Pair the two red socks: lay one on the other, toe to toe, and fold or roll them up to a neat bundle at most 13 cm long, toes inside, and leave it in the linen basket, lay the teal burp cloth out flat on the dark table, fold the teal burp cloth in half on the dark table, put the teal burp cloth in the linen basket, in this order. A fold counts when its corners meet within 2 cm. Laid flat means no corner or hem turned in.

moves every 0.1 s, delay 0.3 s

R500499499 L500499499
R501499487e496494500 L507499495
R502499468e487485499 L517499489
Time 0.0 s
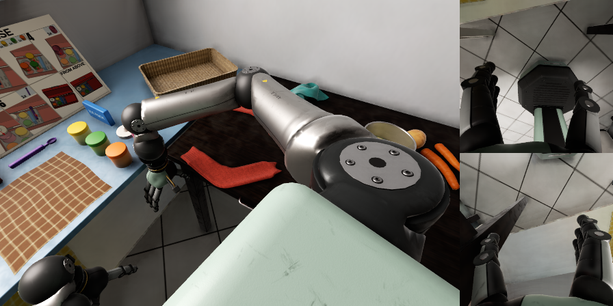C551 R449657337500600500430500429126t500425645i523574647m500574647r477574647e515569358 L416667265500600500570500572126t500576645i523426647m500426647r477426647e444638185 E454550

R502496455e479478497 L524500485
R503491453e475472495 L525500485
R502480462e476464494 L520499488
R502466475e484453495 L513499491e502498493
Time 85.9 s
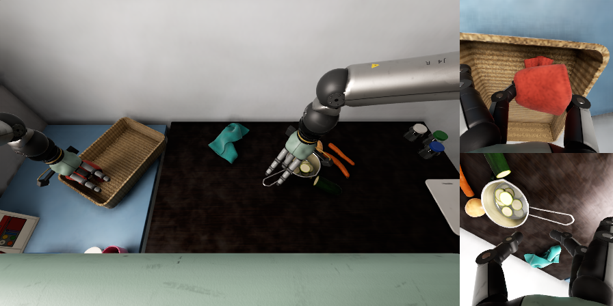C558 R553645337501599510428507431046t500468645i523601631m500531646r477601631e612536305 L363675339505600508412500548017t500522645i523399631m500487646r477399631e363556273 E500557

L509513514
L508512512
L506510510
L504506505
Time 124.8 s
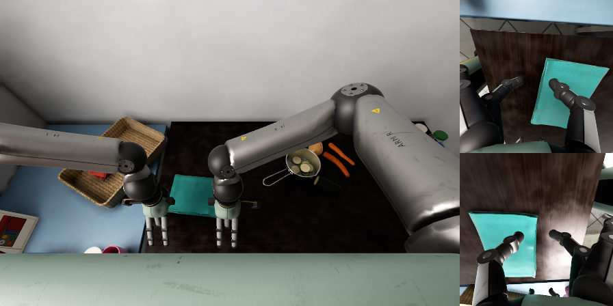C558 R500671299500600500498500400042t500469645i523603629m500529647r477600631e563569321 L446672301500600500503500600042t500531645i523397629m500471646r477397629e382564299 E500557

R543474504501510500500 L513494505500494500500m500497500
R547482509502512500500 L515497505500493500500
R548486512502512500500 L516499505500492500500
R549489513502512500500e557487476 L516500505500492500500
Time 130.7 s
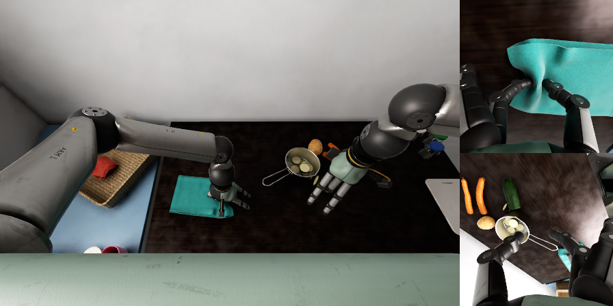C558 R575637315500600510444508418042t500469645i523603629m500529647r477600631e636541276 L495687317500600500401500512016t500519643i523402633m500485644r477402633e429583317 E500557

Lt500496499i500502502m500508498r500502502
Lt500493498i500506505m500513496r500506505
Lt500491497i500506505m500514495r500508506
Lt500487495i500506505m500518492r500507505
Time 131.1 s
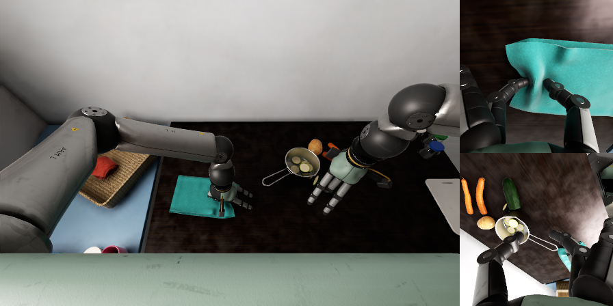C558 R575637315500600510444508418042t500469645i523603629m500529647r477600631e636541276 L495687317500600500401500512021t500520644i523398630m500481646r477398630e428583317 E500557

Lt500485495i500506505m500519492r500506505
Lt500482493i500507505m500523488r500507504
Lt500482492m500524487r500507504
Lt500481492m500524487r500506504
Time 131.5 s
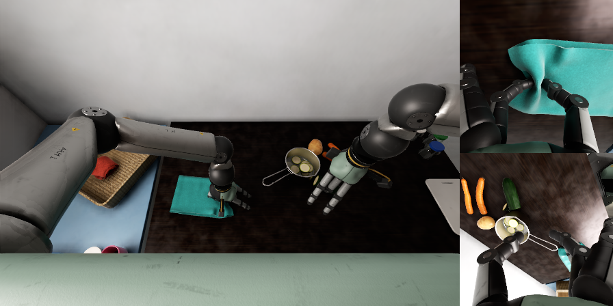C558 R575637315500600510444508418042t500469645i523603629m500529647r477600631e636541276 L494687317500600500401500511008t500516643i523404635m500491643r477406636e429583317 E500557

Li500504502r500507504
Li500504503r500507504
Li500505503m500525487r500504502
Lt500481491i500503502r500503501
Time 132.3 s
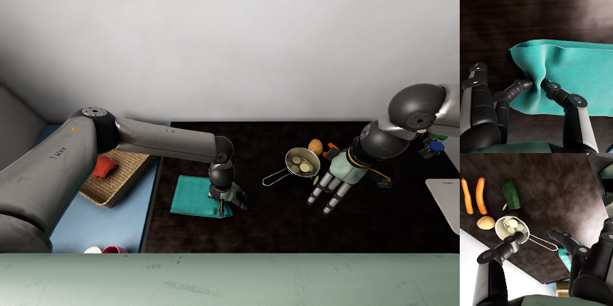C558 R575637315500600510444508418042t500469645i523603629m500529647r477600631e636541276 L494687317500600500401500511006t500515643i523416643m500491643r477419644e429583317 E500557

L493483500i500506503
L491478500
L491477500e491484504
L494486499
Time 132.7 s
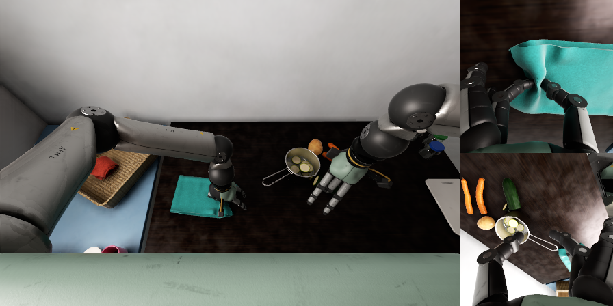C558 R575637314499600510444508418042t500469645i523603629m500529647r477600631e636541276 L494686316500600500401500512005t500515643i523417643m500491643r477422645e428582317 E500557

hold
hold
hold
hold
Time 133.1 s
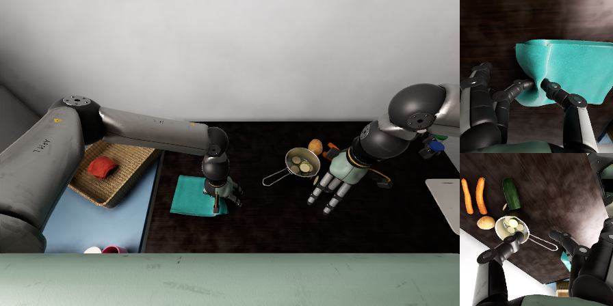C558 R575637314500600510444508418042t500469645i523603629m500529647r477600631e636541276 L491678317500600500401500512005t500515643i523422645m500491643r477422645e424577318 E500557

hold
hold
L488483502
L476466505e478467504
L472461506e475457504
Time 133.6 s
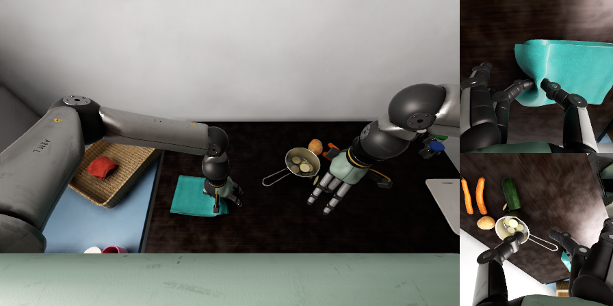C558 R575637314500600510444508418042t500469645i523603629m500529647r477600631e636541276 L491678317500600500401500511005t500515643i523422645m500491643r477422645e424577318 E500557

L472461505e477456501
L473461505e476460497
L474460506e474465493
Re499497502 L476460507e479460492
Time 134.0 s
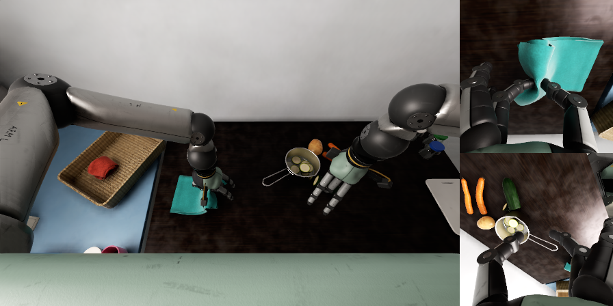C558 R575637314500600510444508418042t500469645i523603629m500529647r477600631e636541276 L482665319501600501401500511005t500515643i523422645m500491643r477422645e416565319 E500557

L478460509501501501500e483460492
Re499502502 L481460510502503501500e483466489
L484460511502505500500e488462488
R499499498 L486462512502506501500e490462488
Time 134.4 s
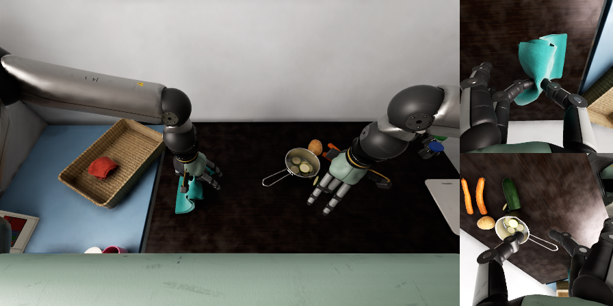C558 R575638314500600510444508418042t500469645i523603629m500529647r477600631e636541276 L471648322500600501401500512005t500515643i523422645m500491643r477422645e405548316 E500557

L488460514503506501500e492468488
L489462514503506501500e493466486
L490463514503506501500e496468486
L493477507e497484492
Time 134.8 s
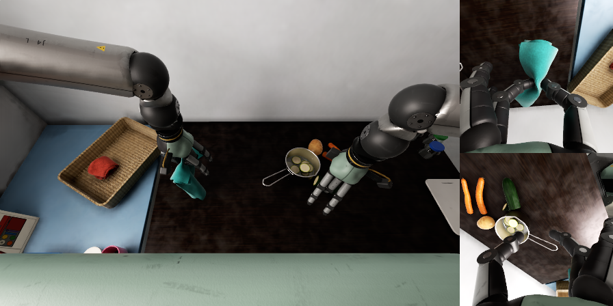C558 R575637314500600510444508418042t500469645i523603629m500529647r477600631e636541276 L464630328500600505402499519005t500515643i523422645m500492643r477422645e399531311 E500557

L497492501500501500500e499496498
hold
hold
L500500499
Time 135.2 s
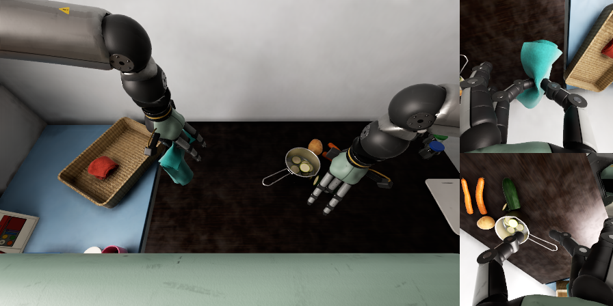C558 R575637314500600510444508418042t500469645i523603629m500529647r477600631e636541276 L461618333500600508403498525005t500515643i523422645m500492643r477422645e396520306 E500557

hold
hold
hold
hold
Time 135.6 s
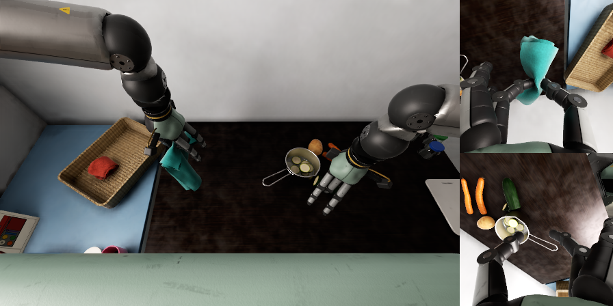C558 R575637314500600510444508418042t500469645i523603629m500529647r477600631e636541276 L461618333500600508403498526005t500515643i523422645m500492643r477422645e396520305 E500557

hold
hold
hold
hold
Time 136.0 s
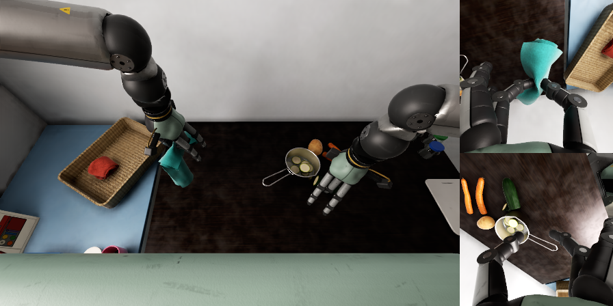C558 R575637314500600510444508418042t500469645i523603629m500529647r477600631e636541276 L461618333500600508403498526005t500515643i523422645m500492643r477422645e396520306 E500557

hold
hold
hold
hold
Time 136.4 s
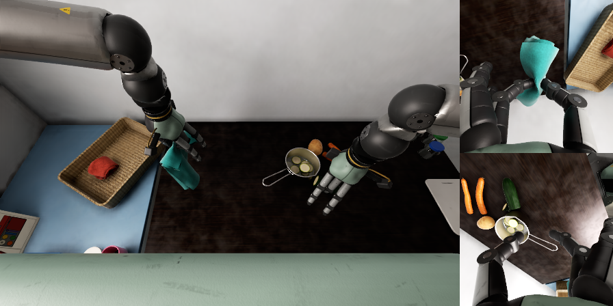C558 R575637314500600510444508418042t500469645i523603629m500529647r477600631e636541276 L461618333500600508403498526005t500515643i523422645m500492643r477422645e396520306 E500557

hold
hold
hold
hold
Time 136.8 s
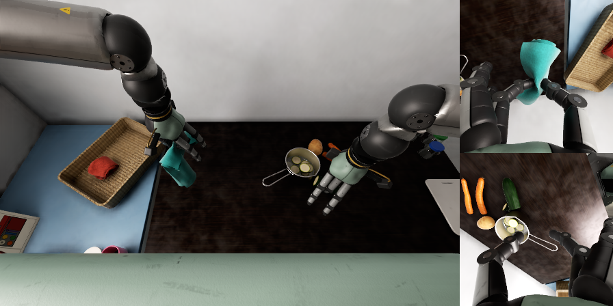C558 R575637314500600510444508418042t500469645i523603629m500529647r477600631e636541276 L461618333500600508403498526005t500515643i523422645m500492643r477422645e396520306 E500557

hold
hold
hold
hold
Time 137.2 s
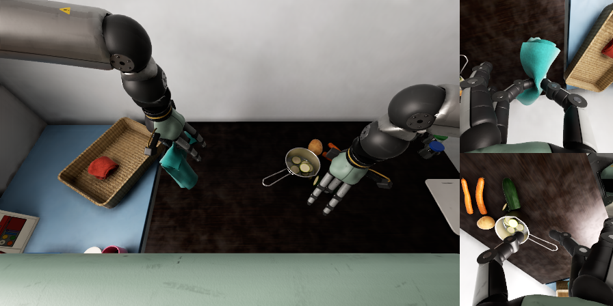C558 R575637314500600510444508418042t500469645i523603629m500529647r477600631e636541276 L461618333500600508403498526005t500515643i523422645m500492643r477422645e396520306 E500557

hold
hold
hold
hold
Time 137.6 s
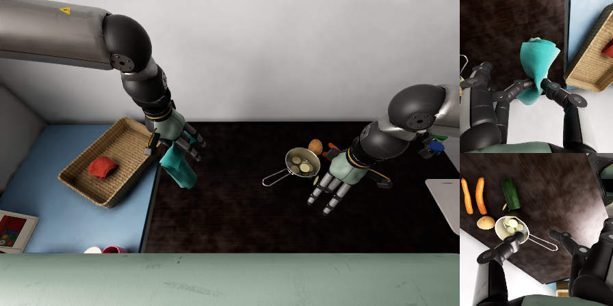C558 R575637314500600510444508418042t500469645i523603629m500529647r477600631e636541276 L461618333500600508403498526005t500515643i523422645m500492643r477422645e396520306 E500557

hold
hold
hold
hold
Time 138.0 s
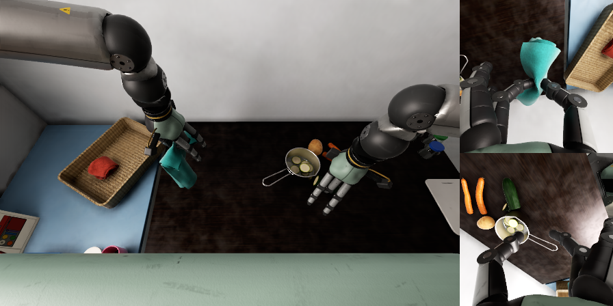C558 R575637314500600510444508418042t500469645i523603629m500529647r477600631e636541276 L461618333500600508403498526005t500515643i523422645m500492643r477422645e396520306 E500557

hold
hold
hold
hold
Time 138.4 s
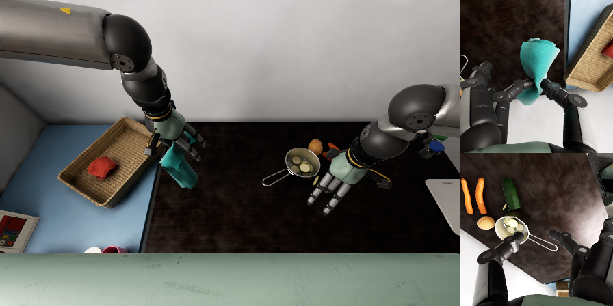C558 R575637314500600510444508418042t500469645i523603629m500529647r477600631e636541276 L461618333500600508403498526005t500515643i523422645m500492643r477422645e396520306 E500557

hold
hold
hold
hold
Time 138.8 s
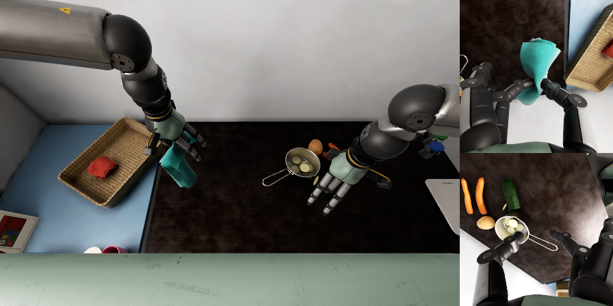C558 R575637314500600510444508418042t500469645i523603629m500529647r477600631e636541276 L461618333500600508403498526005t500515643i523422645m500492643r477422645e396520306 E500557

hold
hold
hold
hold
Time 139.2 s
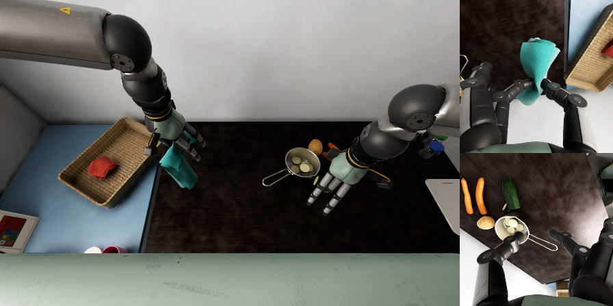C558 R575637314500600510444508418042t500469645i523603629m500529647r477600631e636541276 L461618333500600508403498526005t500515643i523422645m500492643r477422645e396520306 E500557

hold
hold
hold
hold
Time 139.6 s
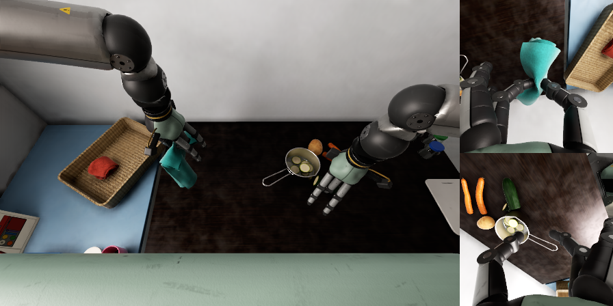C558 R575637314500600510444508418042t500469645i523603629m500529647r477600631e636541276 L461618333500600508403498526005t500515643i523422645m500492643r477422645e396520306 E500557

hold
hold
hold
hold
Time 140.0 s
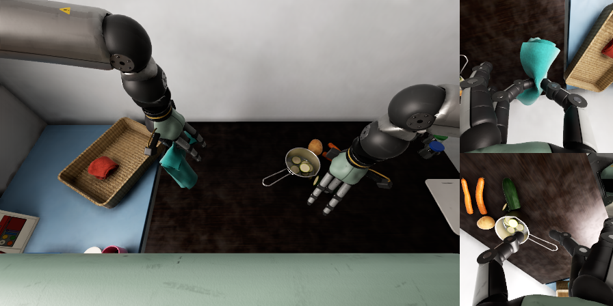C558 R575637314500600510444508418042t500469645i523603629m500529647r477600631e636541276 L461618333500600508403498526005t500515643i523422645m500492643r477422645e396520306 E500557

hold
hold
hold
L492497507501507501500
L484495515502514501500
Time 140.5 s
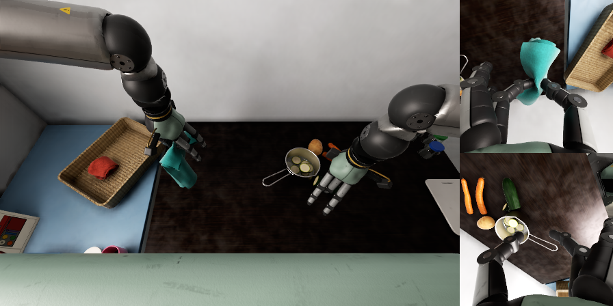C558 R575637314500600510444508418042t500469645i523603629m500529647r477600631e636541276 L461618333500600508403498526005t500515643i523422645m500492643r477422645e396520306 E500557

L480494518502516501500
L481494518502516502500
L482494518502517502500t500481491
L482494517502518502500
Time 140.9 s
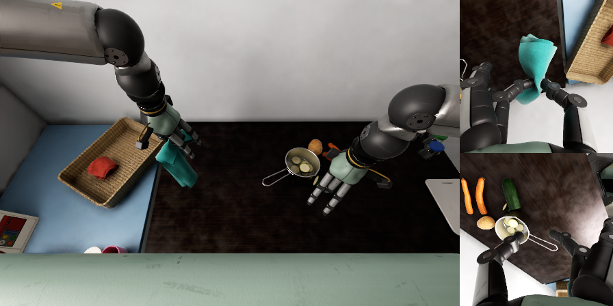C558 R575637314499600510444508418042t500469645i523603629m500529647r477600631e636541276 L457617337500600509408496538005t500515643i523422645m500492643r477422645e394520304 E500557

L483494517502519503500
L482494517503519503500e497496495
L480495519503518503500e495496494
L478496521502518503500e496499496
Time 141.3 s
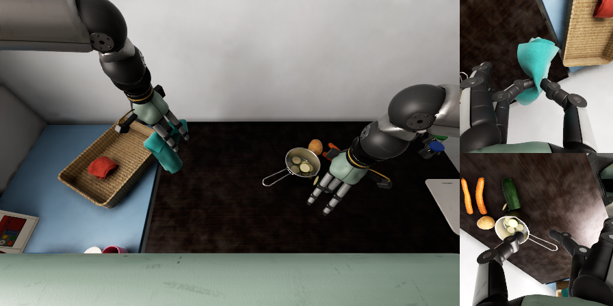C558 R575637314500600510444508418042t500469645i523603629m500529647r477600631e636541276 L449615345500599512421493561005t500514643i523422645m500491643r477422645e390519301 E500557

L480497520502519503500e498499498
L482498518502519504500
L484498515502518505500m500526486
L484499515502518505500
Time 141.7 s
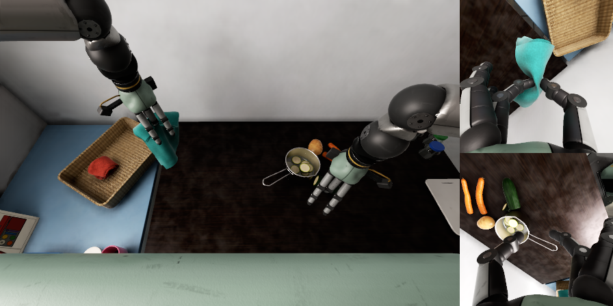C558 R575637314500600510444508418042t500469645i523603629m500529647r477600631e636541276 L441613355500599515441488580005t500514643i523422645m500491643r477422645e388518298 E500557

L484499516502518505500t500481491
L483499517502518505500m500526485
L482499517502518505500e501505503
L481499518502518506500e500508504
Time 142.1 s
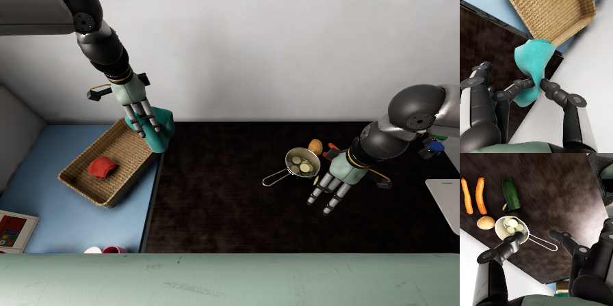C558 R575637314500600510444508418042t500469645i523603629m500529647r477600631e636541276 L433613363498598518467482593005t500514643i523422645m500491644r477422645e388518298 E500557

L481500518501518506500
L481500519501519505500e501507504
L482500518502519505500e499510503
L482500517502518505500
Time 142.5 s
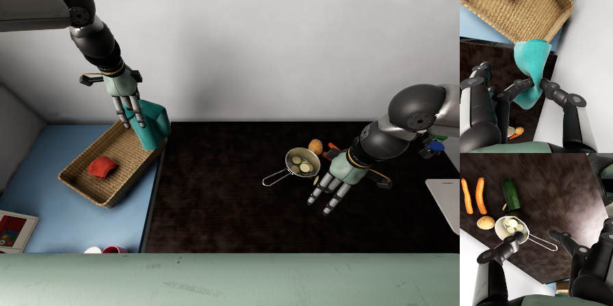C558 R575637314500600510444508418042t500469645i523603629m500529647r477600631e636541276 L426613371495598521494479598004t500513643i523422645m500491644r477422645e388519298 E500557

L481499518502518505500
L481499519502518505500e501509505
L482499518502514504500m500527485e501510506
L482500516502510503500
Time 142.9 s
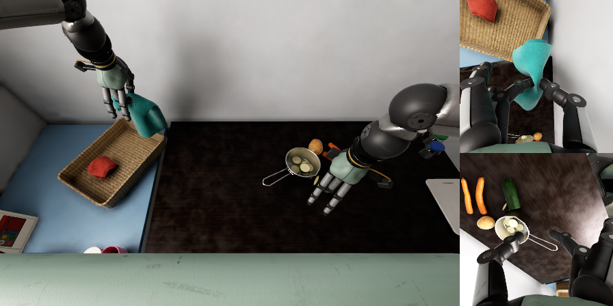C558 R575637314500600510444508418042t500469645i523603629m500529647r477600631e636541276 L418613380495597524523478595004t500513643i523422645m500491644r477422645e387521299 E500557

L483500516502510503500
L484504514501509504500e505509507
L487515506t500481491e499518505
L491527496501502501500e494518501
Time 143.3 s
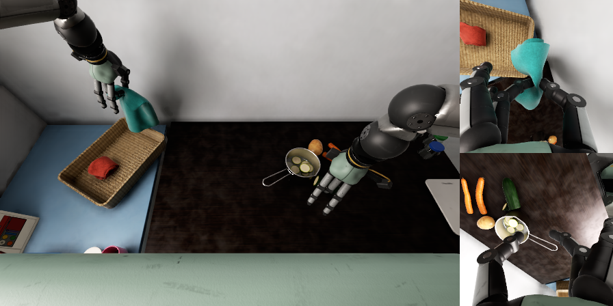C558 R575637314500600510444508418042t500469645i523603629m500529647r477600631e636541276 L410613388495596528543477588004t500513643i523422645m500491644r477422645e388524301 E500557

L493532490m500527484e492518499
L494532489e492518498
L494532487e493516498
L493532485499500500500
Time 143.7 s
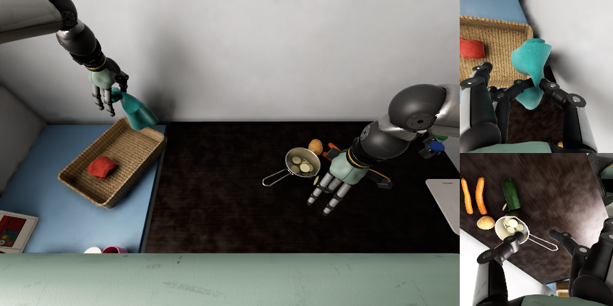C558 R575637314500600510444508418042t500469645i523603629m500529647r477600631e636541276 L404622390493596529549478584004t500513643i523422645m500491644r477422645e387530302 E500557

L489529481496500499500
L486527477493500499500
L484526474492500499500e495517498
L484524474492500499500e495516497
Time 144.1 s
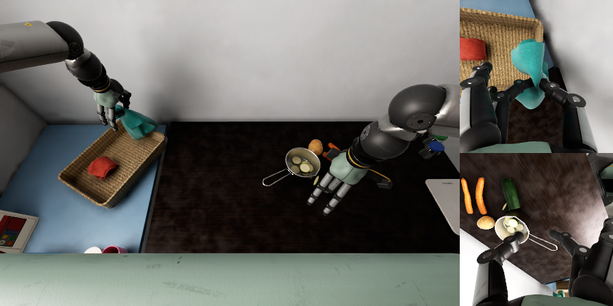C558 R575637314500600510444508418042t500469645i523603629m500529647r477600631e636541276 L402636384494596527549479585004t500513643i523422645m500491644r477422645e383537300 E500557

L483525474492500499500e497513498
L483525473491500500500e500513501
L484523474491500500500
L484524474492500499500
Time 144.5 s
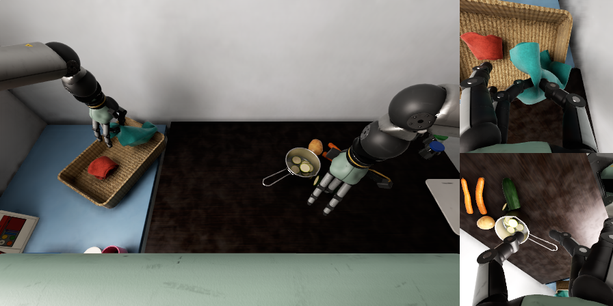C558 R575637314500600510444508418042t500469645i523603629m500529647r477600631e637541276 L395648373495599516548489587004t500512643i523422645m500491644r477422645e380542298 E500557

L484525474492500499500m500528483
L484524474492500500500e500519501
L485522475492500500500
L486519476493500500500
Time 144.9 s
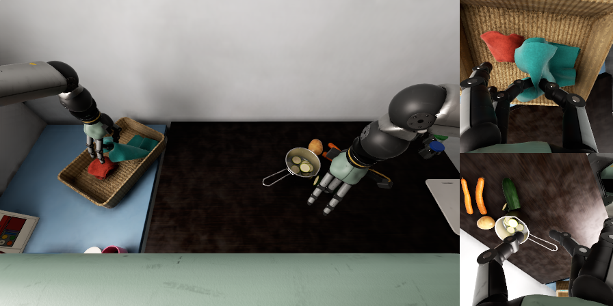C558 R575637314500600510444508418042t500469645i523603629m500529647r477600631e636541276 L387659362496600503548499588004t500512643i523422645m500491645r477422645e378548297 E500557

L488516478495500501500m500529483
L490513480496500502500
L491512481497500502500t500482491
L491511483497500502500
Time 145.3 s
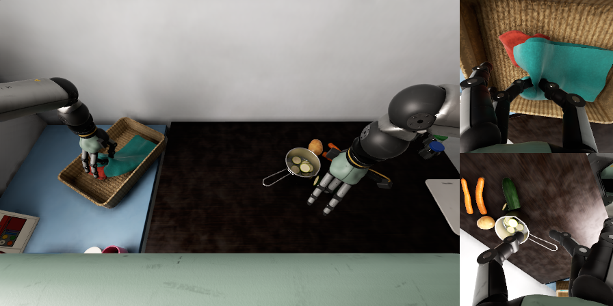C558 R575637314500600510444508418042t500469645i523603629m500529647r477600631e637541276 L381669351496600492548509587004t500512643i523422645m500490645r477422645e378554297 E500557

L495506489
L499501496
hold
hold
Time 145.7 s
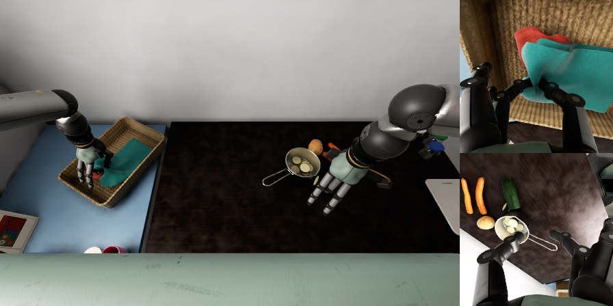C558 R575637314500600510444508418042t500469645i523603629m500529647r477600631e637541276 L377675344494599487548515587004t500511643i523422645m500490645r477422645e377557295 E500557

hold
hold
L501499499
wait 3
L503499504494500504500
L506500509488500507500
L508500513485500509500
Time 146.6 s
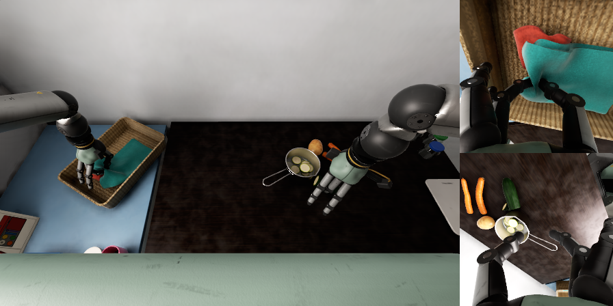C558 R575637314500600510444508418042t500469645i523603629m500529647r477600631e637541276 L377675344493599487548515587004t500511643i523422645m500490645r477422645e377557295 E500557

L508499512486500509500
L507498507492501505500
Lm500530482
L498498496500500501500
